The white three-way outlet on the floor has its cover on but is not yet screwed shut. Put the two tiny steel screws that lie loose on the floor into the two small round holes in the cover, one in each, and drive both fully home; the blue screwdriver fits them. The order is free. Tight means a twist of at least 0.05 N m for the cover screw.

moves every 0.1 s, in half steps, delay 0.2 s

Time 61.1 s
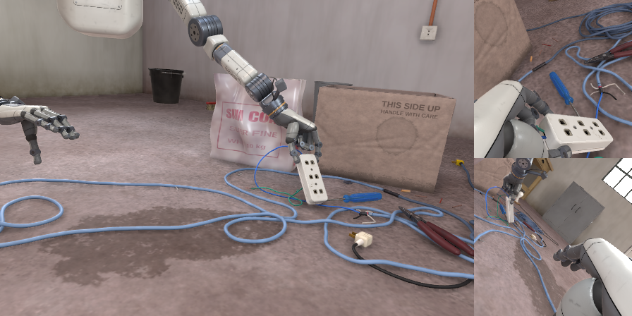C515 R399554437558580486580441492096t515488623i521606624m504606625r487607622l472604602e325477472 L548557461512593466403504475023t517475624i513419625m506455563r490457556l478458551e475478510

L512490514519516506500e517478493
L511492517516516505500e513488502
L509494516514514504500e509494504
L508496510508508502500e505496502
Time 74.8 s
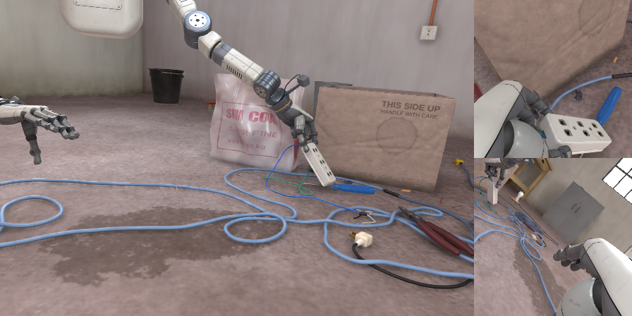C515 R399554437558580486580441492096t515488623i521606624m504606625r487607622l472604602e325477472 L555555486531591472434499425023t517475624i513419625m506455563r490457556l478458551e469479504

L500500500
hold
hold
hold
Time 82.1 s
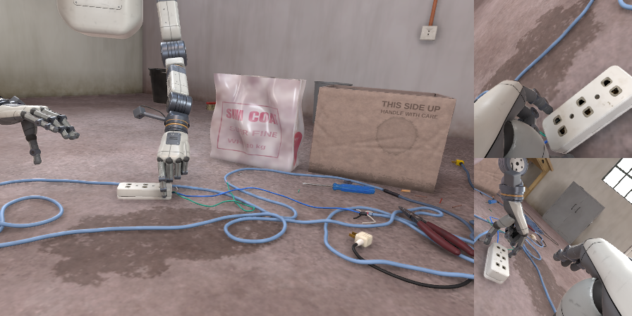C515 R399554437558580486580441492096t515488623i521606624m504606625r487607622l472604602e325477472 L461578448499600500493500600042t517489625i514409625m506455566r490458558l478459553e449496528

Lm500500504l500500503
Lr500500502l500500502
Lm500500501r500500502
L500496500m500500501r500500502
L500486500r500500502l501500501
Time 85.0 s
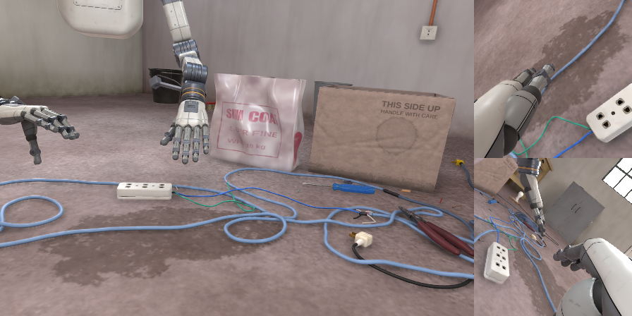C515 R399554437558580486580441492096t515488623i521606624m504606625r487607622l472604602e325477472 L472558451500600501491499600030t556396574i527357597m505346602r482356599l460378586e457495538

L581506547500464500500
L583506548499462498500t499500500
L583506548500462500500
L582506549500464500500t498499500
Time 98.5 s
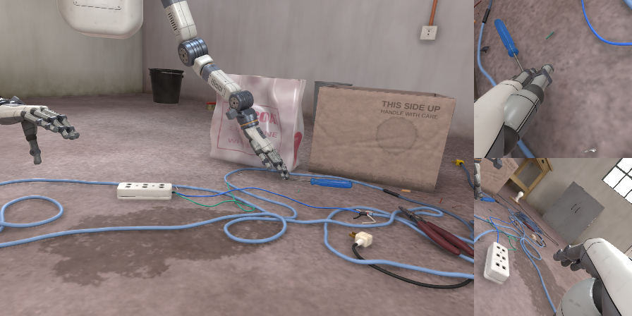C515 R399554437558580486580441492096t515488623i521606624m504606625r487607622l472604602e325477472 L517580502481598508409480537030t555396574i527357597m504347602r482355597l460377585e462493545

hold
Lm500504504
hold
hold
Lm501504504
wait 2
L494504501
L489502504501500506500
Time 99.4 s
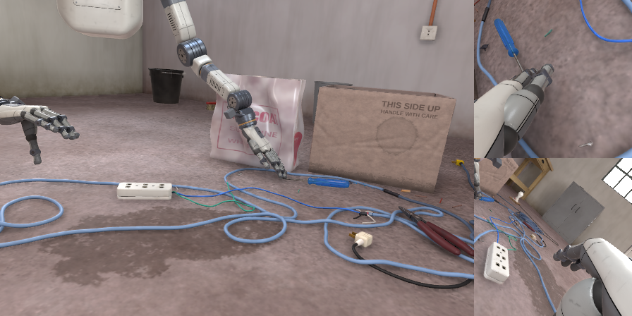C515 R399554437558580486580441492096t515488623i521606624m504606625r487607622l472604602e325477472 L516580502481598508409479537029t555396574i527357597m505347602r482355597l460377585e460493547

L482500505
L476500506503500505500
L472500506503502505500
L472500506502502508500m500503503
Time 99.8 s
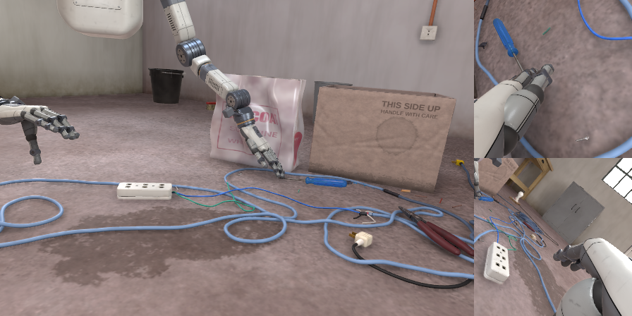C515 R399554437558580486580441492096t515488623i521606624m504606625r487607622l472604602e325477472 L514580503480598508410478537029t555396574i527357597m505347602r482355597l460377585e459493548

L469500506502502508500
L469502506
L471502505503502505500m500503504
L472500504503504505500
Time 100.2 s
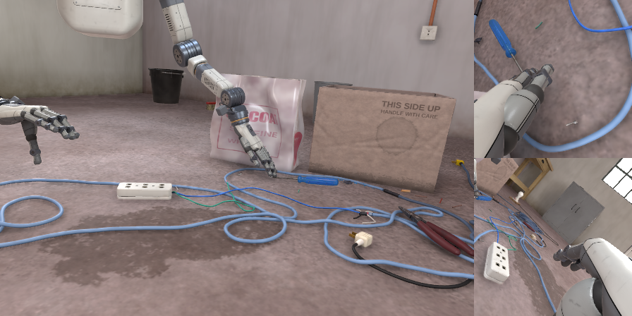C515 R399554437558580486580441492096t515488623i521606624m504606625r487607622l472604602e325477472 L508579504477597510411475538030t555396574i527357597m505347602r482355597l460377585e456494551

L480500502
hold
Lm500503503
Lm499500500
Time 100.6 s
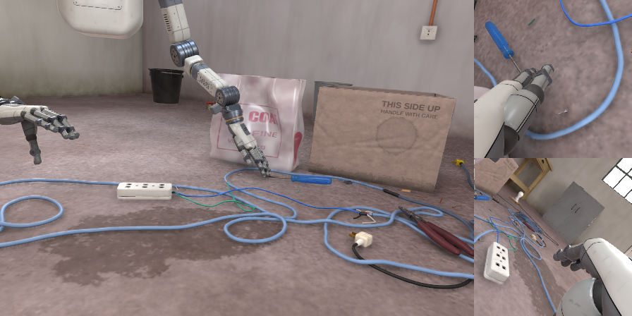C515 R399554437558580486580441492096t515488623i521606624m504606625r487607622l472604602e325477472 L504579505476596511412474539029t555396574i527357597m505348604r482355597l460377585e453494554

Lm500500499
L506484494498498501500m500499498
L514462488495496503500m500498498
L530464479488492502500m500498498
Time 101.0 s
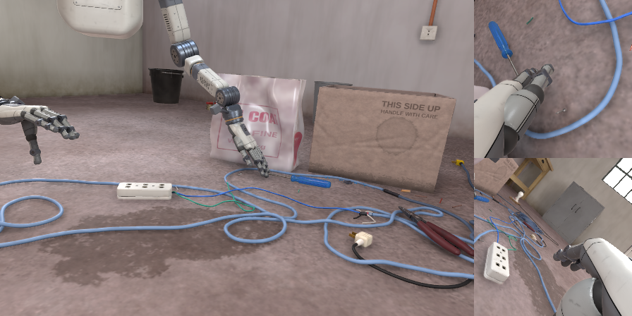C515 R399554437558580486580441492096t515488623i521606624m504606625r487607622l472604602e325477472 L503579505475596511412473539028t555396574i527357597m504349605r482355597l460377585e453494554

L549484473481488499500
L560498467476484497500
L561502466474482498500m500499499
L560504467477484499500
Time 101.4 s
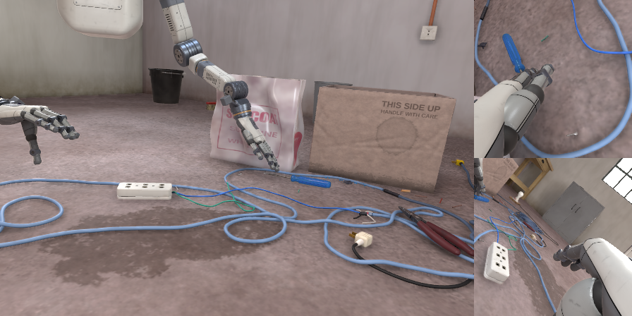C515 R399554437558580486580441492096t515488623i521606624m504606625r487607622l472604602e325477472 L511573500474597499409476535029t555396574i527357597m504347603r482355597l460377585e456493553

L553506471478484498500
L540510478483488498500
L521518488490494499500
L509520495
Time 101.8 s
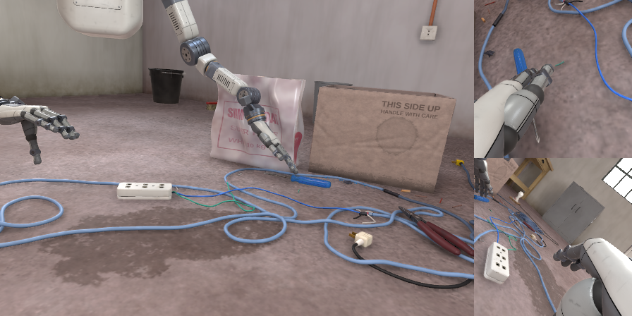C515 R399554437558580486580441492096t515488623i521606624m504606625r487607622l472604602e325477472 L523574492476595479405482527030t555396574i527357597m504346601r482355597l460377585e463492545

L503520501
L500514500
Lr501501501
hold
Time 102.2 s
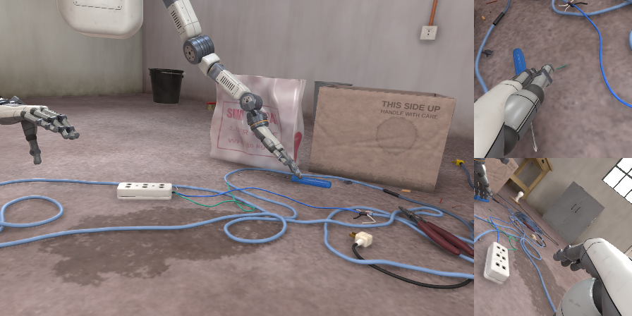C515 R399554437558580486580441492096t515488623i521606624m504606625r487607622l472604602e325477472 L526578491477594476405484527030t555396574i527357597m505346601r482354596l460377585e467491540

Lm498501501
Lr501501501
Lr502501501
Lr502502502
L494502501m497501501
L488502500500500504500
L482502496m497501502r502502502
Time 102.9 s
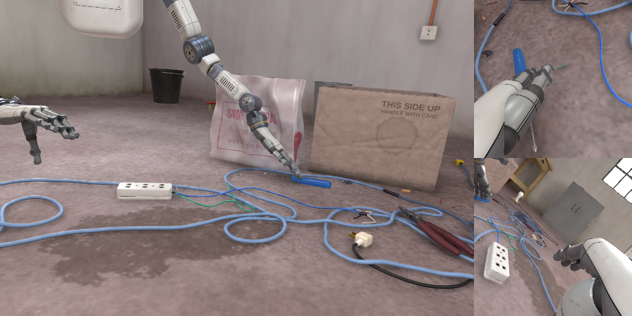C515 R399554437558580486580441492096t515488623i521606624m504606625r487607622l472604602e325477472 L526578491478595476405485526030t555396574i527357597m506346601r482354596l460377585e467491539

L477502495501500506500r502503503
L469502494499500507500m497502502
L465500494499500507500m497501501
L462500493500500509500r502503504
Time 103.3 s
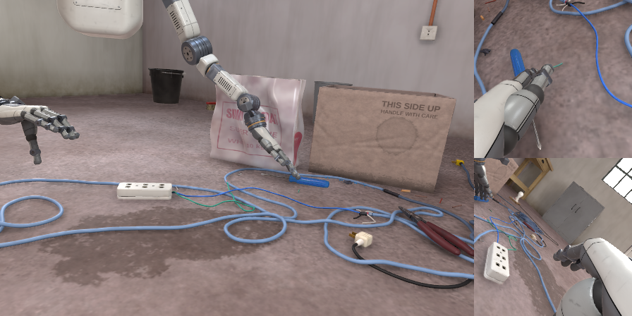C515 R399554437558580486580441492096t515488623i521606624m504606625r487607622l472604602e325477472 L523578490477594476405484526030t555396574i527357597m505346601r482355596l460377585e465492540

L461500492m497502502
L461500492500500509500m497502501
L461500492500500509500m497502501r502502503
L465502494m497503503
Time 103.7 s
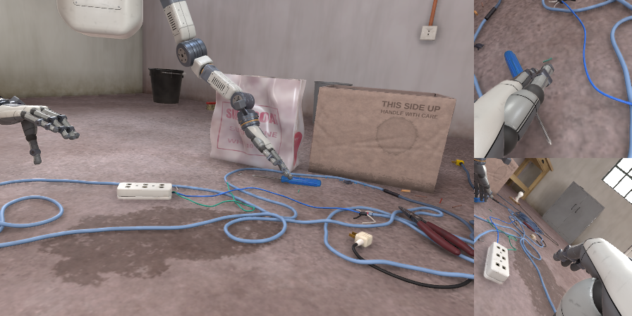C515 R399554437558580486580441492096t515488623i521606624m504606625r487607622l472604602e325477472 L517577488475594475405481526030t555396574i527357597m505345601r482355597l460377585e460494543

L470502496499500507500
L478502498r502501502
L488502500501500506500m496503504r502502502
L494504501r502504504
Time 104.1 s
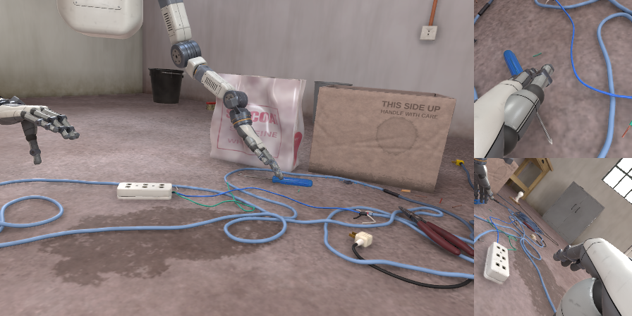C515 R399554437558580486580441492096t515488623i521606624m504606625r487607622l472604602e325477472 L510577487472593475406479526030t555396574i527357597m505346601r482355598l460377585e455495545

Lr502502502
Lr502501500
Lm496502501r502500499
Lr502500498
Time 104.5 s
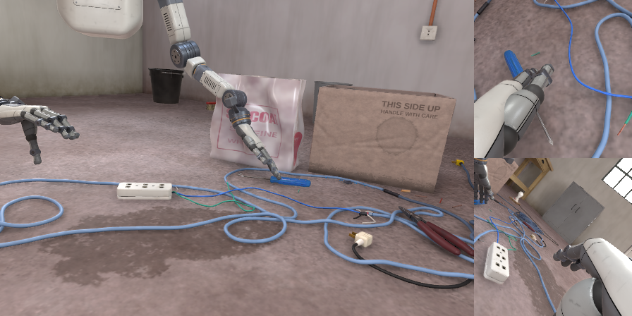C515 R399554437558580486580441492096t515488623i521606624m504606625r487607622l472604602e325477472 L510576486472593475406478526029t555396574i527357597m505347603r482357600l460377585e455495545

Lm496501501r502500498
Lm496502502r502500497
Lm496502502
Lm496501501r502500497
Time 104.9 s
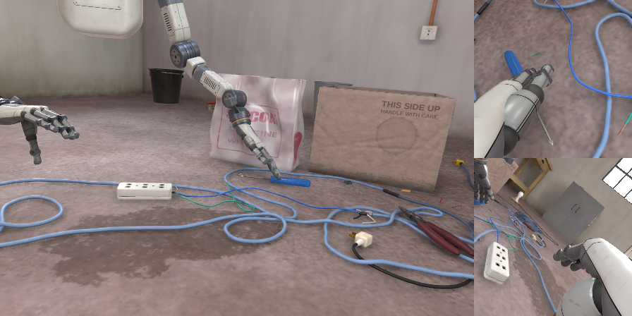C515 R399554437558580486580441492096t515488623i521606624m504606625r487607622l472604602e325477472 L510576486472593475406478526029t555396574i527357597m505347602r482357600l460377585e455495545

Lm496502502r502501499
hold
Lm496502503r502501500
L491502500m496502503r502500501
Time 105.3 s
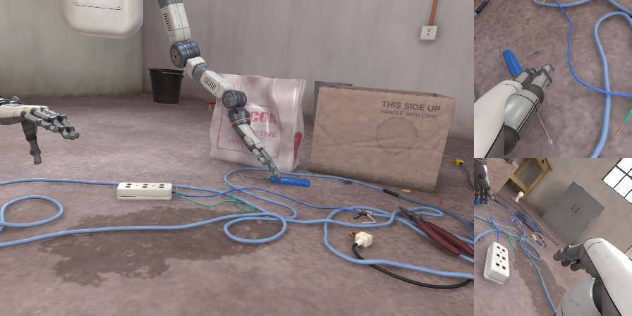C515 R399554437558580486580441492096t515488623i521606624m504606625r487607622l472604602e325477472 L509576486471592475406478526030t555396574i527357597m505346601r482356595l460377585e455495545

L486502499
L479500495501498506500
L473498492500496509500r502501502
L470498491500496509500
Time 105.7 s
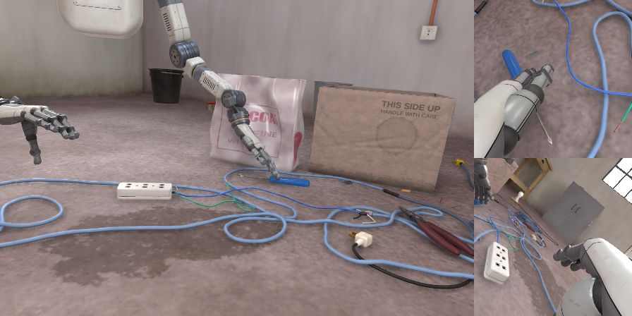C515 R399554437558580486580441492096t515488623i521606624m504606625r487607622l472604602e325477472 L508576486471592475406478526030t555396574i527357597m504346601r483355595l460377585e454495545

L467498491500498509500r502501502e490502508
L466498492500498509500m497503502r502501503e498498513
L466498492500496509500e501498515
L465498490500496509500m497502501r502502503e501498515
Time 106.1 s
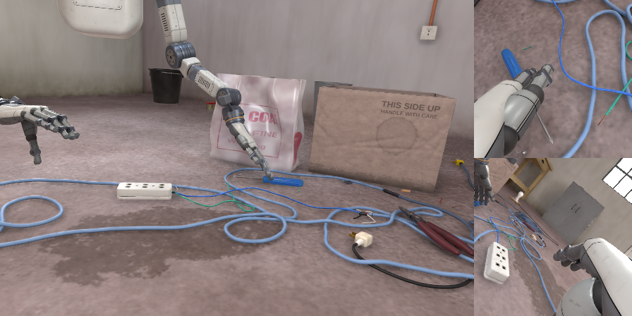C515 R399554437558580486580441492096t515488623i521606624m504606625r487607622l472604602e325477472 L503575484468591474407474524030t555396574i527357597m504346601r482355596l460377585e451496545

L466498489500498509500m497502502r502502502
L468500492500498509500m497503503
L473500492499498510500e497500506
L482500496499498507500m497503504e504498507
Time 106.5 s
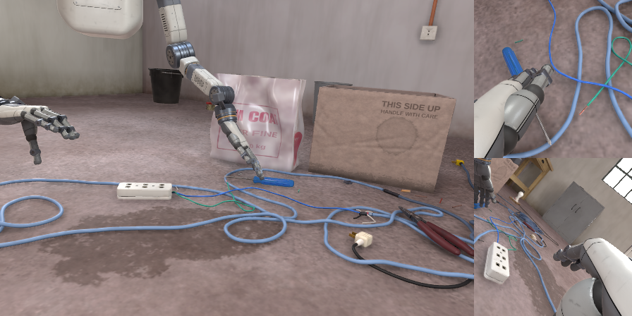C515 R399554437558580486580441492096t515488623i521606624m504606625r487607622l472604602e325477472 L496574481465590473407470522030t555396574i527357597m504347602r482355597l460377585e450496548

Lm497503504r502502503
hold
L495504503m497501501
hold
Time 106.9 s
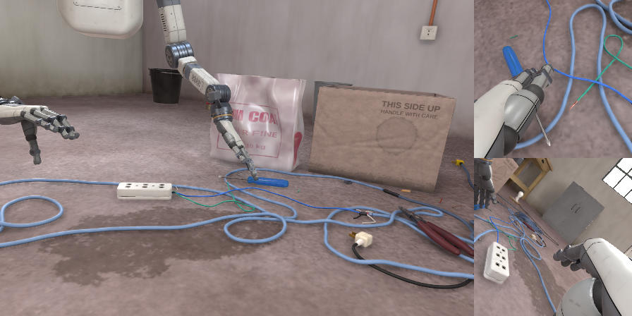C515 R399554437558580486580441492096t515488623i521606624m504606625r487607622l472604602e325477472 L493573480463589472408468521029t555396574i527357597m504348603r482355598l460377585e450496549

L489504497500496504500
L484504491500490504500r501501501e490502494
L479504487500482504500e486504492
L473504480502478504500m497501501e483504489
L471504477502476504500r502502502e481504486
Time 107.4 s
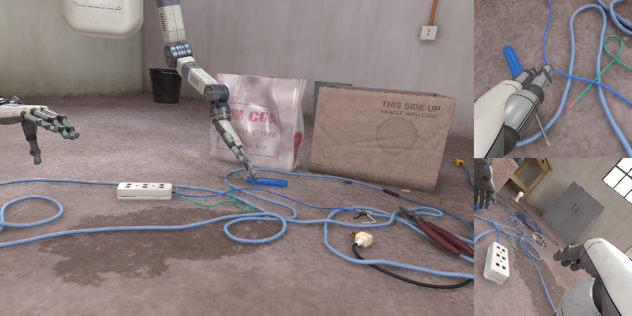C515 R399554437558580486580441492096t515488623i521606624m504606625r487607622l472604602e325477472 L492573479464588471407468518030t555396574i527357597m504347602r482355597l460377585e448496548

L470504475499474503500r502502503e480504484
L470504475499472503500e480504481
L470504475500472504500e481504478
L475504475500472504500e483504477
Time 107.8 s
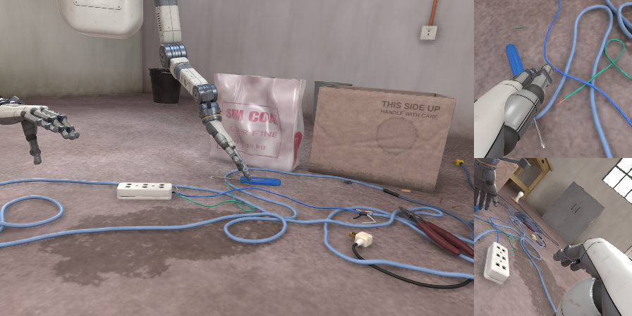C515 R399554437558580486580441492096t515488623i521606624m504606625r487607622l472604602e325477472 L487573474469589465405468502030t555396574i527357597m505347602r482354596l460377585e444497546

L476504477499472503500e487502477
L478504480499474503500e493500479
L480504481497476504500m496501501e497500481
L487504489500484504500e500500488
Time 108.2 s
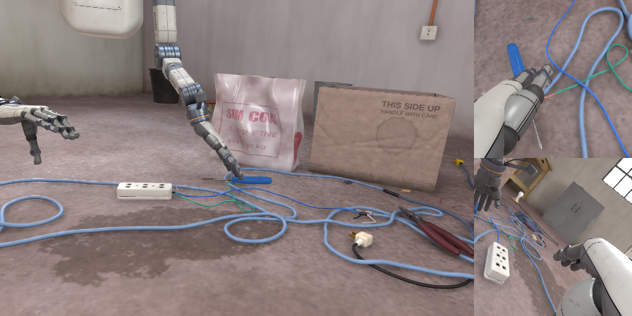C515 R399554437558580486580441492096t515488623i521606624m504606625r487607622l472604602e325477472 L482573469477589460407468483030t555396574i527357597m505347602r482354596l460377585e440498541

L491504496
Lm495501502
Lr502503502
L496500502
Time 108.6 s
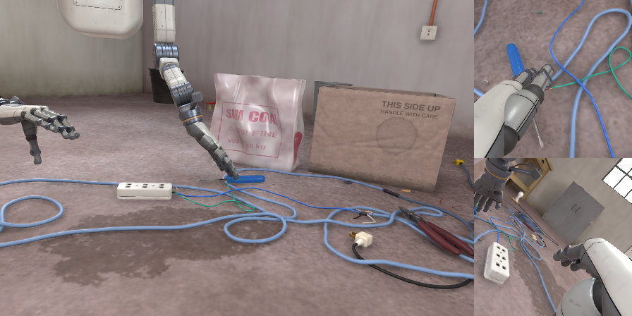C515 R399554437558580486580441492096t515488623i521606624m504606625r487607622l472604602e325477472 L480573466482589458409468472030t555396574i527357597m505346602r482354597l460377585e440498538

L495480503499502503500m495504504r502503502e511498519
L490454503499506503500m495505505r502504503e526496536
L481458503502518499500m499500499r501501501e536494540
L470484507506528499500m503497496r499499499e536494533
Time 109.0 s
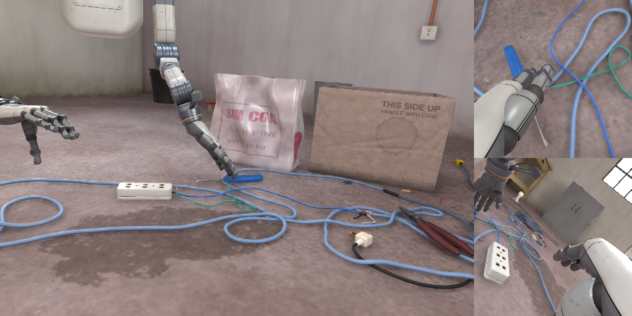C515 R399554437558580486580441492096t515488623i521606624m504606625r487607622l472604602e325477472 L479572466481589458409468473029t555396574i527357597m502348604r483356598l460377585e441498539

L465502510508534498500m504496496r498497498e530494525
L465502510510536497500m503498498
L465502510510536497500
L464502509507536496500
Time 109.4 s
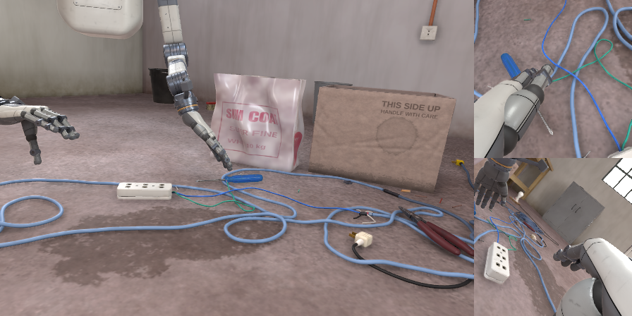C515 R399554437558580486580441492096t515488623i521606624m504606625r487607622l472604602e325477472 L474567468475590465405470489029t555396574i527356597m503347602r483356598l460377585e448497546

L464504509507534496500
L464504509509534495500
L464502509510534497500
L464502509510536497500
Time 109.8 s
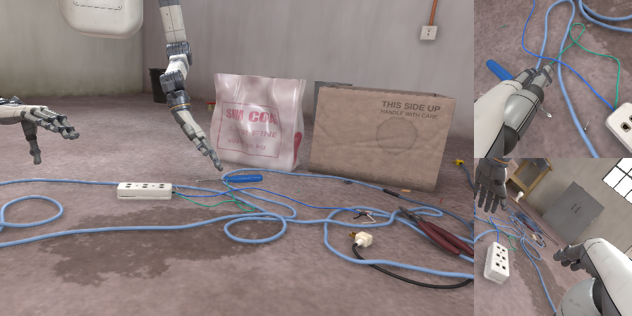C515 R399554437558580486580441492096t515488623i521606624m504606625r487607622l472604602e325477472 L466567470470593479405473512030t555396574i527356597m504347602r482355597l460377585e450496550

L464502509507536496500
L464504509507534496500
L464504509510534497500
L464502509510534497500e517496498
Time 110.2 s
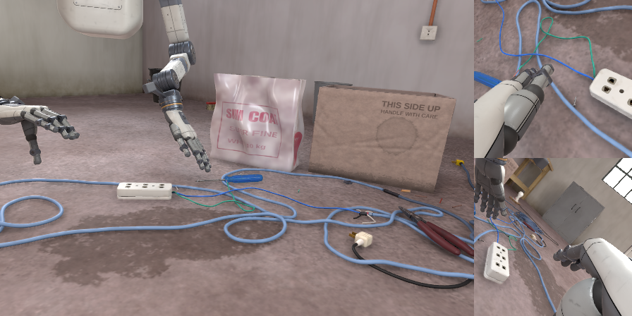C515 R399554437558580486580441492096t515488623i521606624m504606625r487607622l472604602e325477472 L458568473470595493410474536030t555396574i527356597m504347602r482355597l460377585e452495551

L464502509507534496500
L464502509507534496500
L464502509510534497500
L464504509510534497500
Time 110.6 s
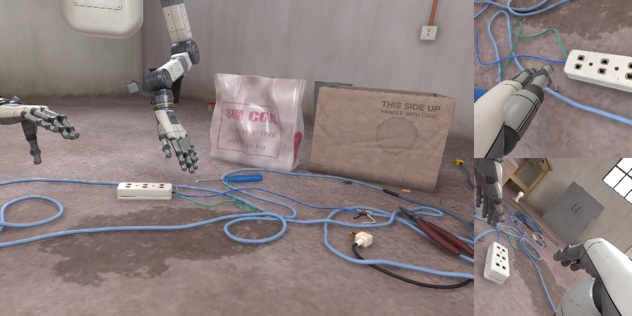C515 R399554437558580486580441492096t515488623i521606624m504606625r487607622l472604602e325477472 L450569475473596507421474556030t555396574i527356597m504347602r482355597l460377585e455495551

L462504510507536496500
L462506510507534496500
L473520506507524496500
L484540504504514500500
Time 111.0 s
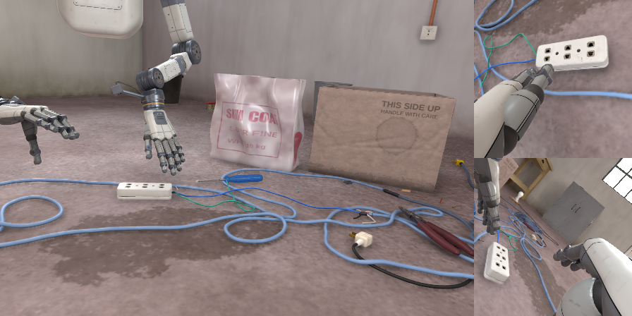C515 R399554437558580486580441492096t515488623i521606624m504606625r487607622l472604602e325477472 L442569478479596520438471573030t555396574i527356597m504347602r482355597l460377585e456494549

L495542503
L498532501500502500500
L500518500
hold
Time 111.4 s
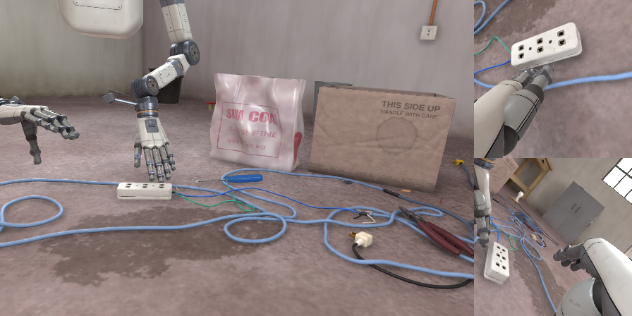C515 R399554437558580486580441492096t515488623i521606624m504606625r487607622l472604602e325477472 L438576479483595525447469579030t555396574i527356597m504347602r482355597l460377585e454495546

hold
L500500512501498502500
L500500525501496502500
L499500530
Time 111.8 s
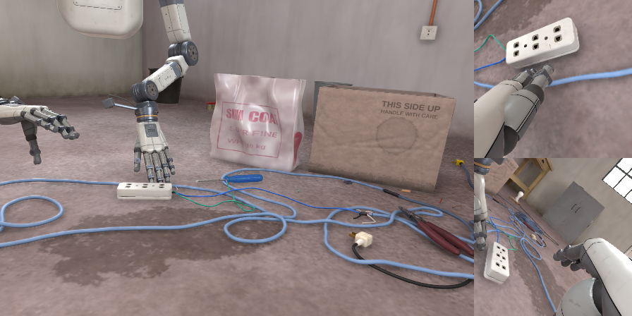C515 R399554437558580486580441492096t515488623i521606624m504606625r487607622l472604602e325477472 L438578479484595525447470580030t555396574i527356597m504347602r482355597l460377585e453496546

L499498530503496501500
L498494529
L498490526501498502500
L499482514e512492514
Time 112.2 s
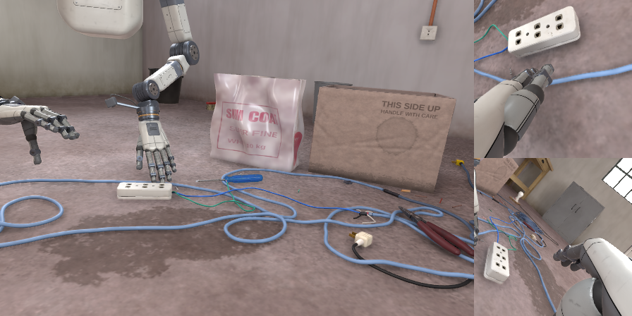C515 R399554437558580486580441492096t515488623i521606624m504606625r487607622l472604602e325477472 L438578485482595526446469578030t555396574i527356597m504346602r482355597l460377585e454495551

L502476504e515494506
L502470495
L501472497
L501482497
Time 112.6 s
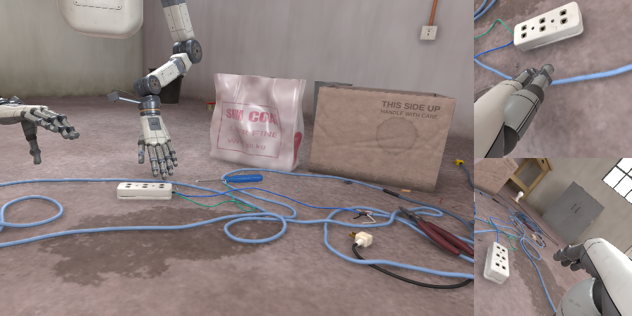C515 R399554437558580486580441492096t515488623i521606624m504606625r487607622l472604602e325477472 L438574488481595526445468577030t555396574i527356597m504347602r482355597l460377585e456493554

hold
hold
hold
Lt503502501i499502502m500501501
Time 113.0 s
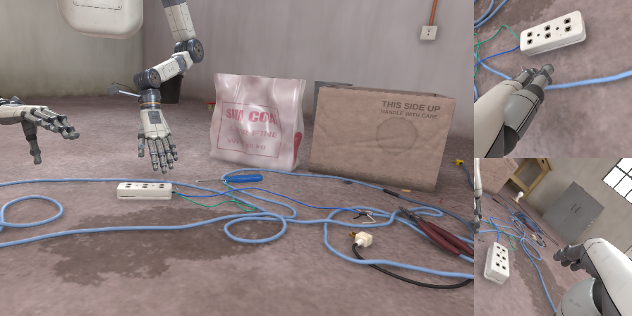C515 R399554437558580486580441492096t515488623i521606624m504606625r487607622l472604602e325477472 L438570488481595526445468577030t555396574i527356597m504347602r482355597l460377585e457493555

Lt519519511i496510510m499519514r500509509l500502501
Lt522547530i492521519m499572521r502548524l501518513
Lt500576544i490529522m501602489r506591505l510560515
Lt457591540i493528517m503584460r507590465l517579485
Lt441572522m503539456r505555446l515561463
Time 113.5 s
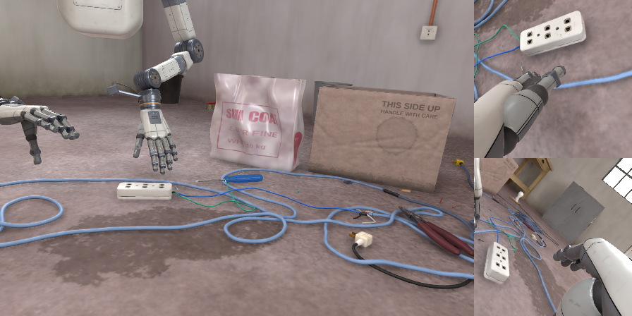C515 R399554437558580486580441492096t515488623i521606624m504606625r487607622l472604602e325477472 L438571488481595526445468577029t572413585i522366606m503372619r483369610l461382589e457493555

Lt458542505i499509504l511524461
Lt482519497m500502493l505502481
Lt493508498m500501495
L504500495499494498500t494489500i500512502l501500498
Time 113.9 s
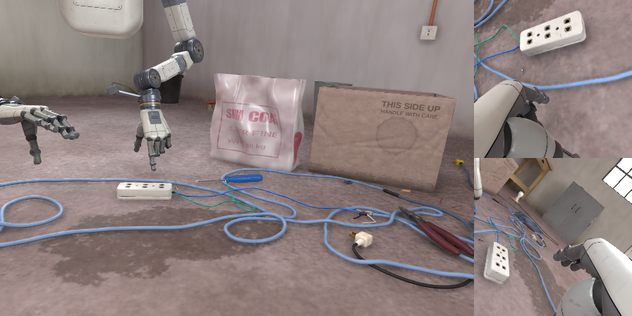C515 R399554437558580486580441492096t515488623i521606624m504606625r487607622l472604602e325477472 L438571488481595526445468577065t524505625i516393623m506456579r490459569l478461566e457493555

L511500487497484495500t495489501
L517502481496476493500t497488500i500513500
L518502479496474493500t499492496i500511492
L520502478496474493500t500490490i500511487
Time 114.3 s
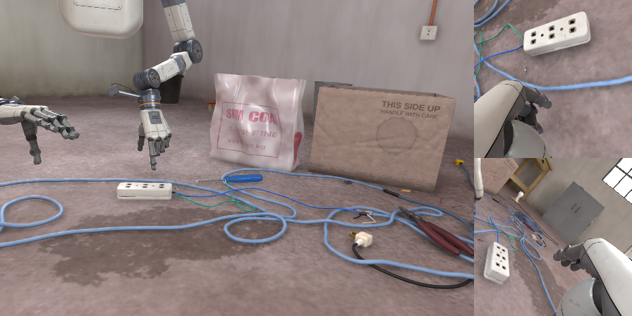C515 R399554437558580486580441492096t515488623i521606624m504606625r487607622l472604602e325477472 L439571486482595524440470574056t516502625i515404626m506457575r490460566l479461560e456493554

L520500478496474493500t501488483i501511483
L518500479496474493500t501491486i501510489
L518502479494474494500t500489491i501510495
L518502479494474494500t501489497i501510499
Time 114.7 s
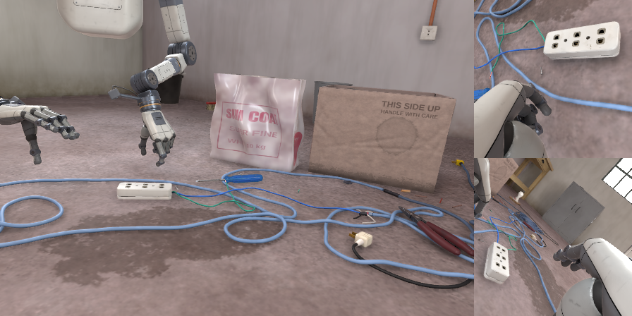C515 R399554437558580486580441492096t515488623i521606624m504606625r487607622l472604602e325477472 L443571481482597518426475562036t516489615i516420613m506457574r490460566l479461560e451495551

L519502480496474493500t501490499i501512500
L518500479497476495500t501491499i501505500e494504473
L517500477497474495500i501505500e505502468
L518502479496474493500t500496500e509500467
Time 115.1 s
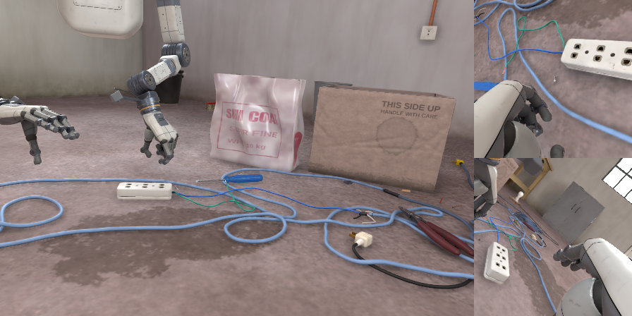C515 R399554437558580486580441492096t515488623i521606624m504606625r487607622l472604602e325477472 L447571477484598511414481547017t517476607i517433608m506457574r490460566l479461560e446497547

L518502479496474493500t499504500i500503499l500500499e507500467
L519502480496474493500t500496497i501510495m500500498r500500498l500500498e508500466
L516502480496476493500t500499500i500501500m500499500r500500499l501500500e508498464
L518500479496476493500t501492498i501506498m500500498r500500498l501500499e501498465
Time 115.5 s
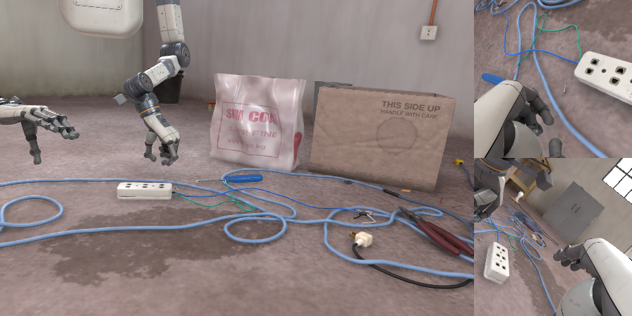C515 R399554437558580486580441492096t515488623i521606624m504606625r487607622l472604602e325477472 L451572472487599505406486530009t517471606i518437608m506457574r490460566l478461560e448497540

L518500479496474493500t500500501i499495502m500500501r500500501l500500501
L518502479496474493500i499496502
L517502477494474494500i499495502l500500501
L517502477494476494500t500501501
